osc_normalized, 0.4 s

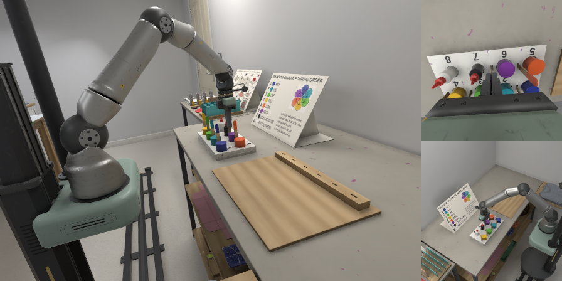R 555 278 93, 0 -3 -100, -3 -100 3, 2. Base. Camera 208 -686 383, 24 91 -33, 95 -29 -11

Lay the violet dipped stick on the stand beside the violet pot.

[0.002, 0.002, 0.001, -0.006, -0.002, 0.000, 0.61, 0.000, 0.000, 0.000]
